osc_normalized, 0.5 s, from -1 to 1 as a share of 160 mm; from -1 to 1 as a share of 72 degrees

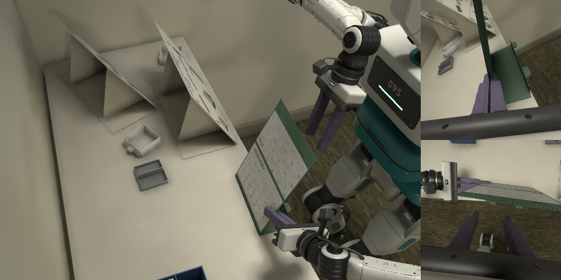R 380 40 284, 28 13 -95, -5 -99 -15, 52. L 507 90 84, 12 -87 -47, -94 6 -35, 1. Camera 851 598 1033, -22 -63 -74, -94 33 0

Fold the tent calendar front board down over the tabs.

[0.370, 0.121, 0.247, 0.048, 0.147, 0.023, 0.19, 0.000, 0.000, 0.000, 0.000, 0.000, 0.000, 1.00]
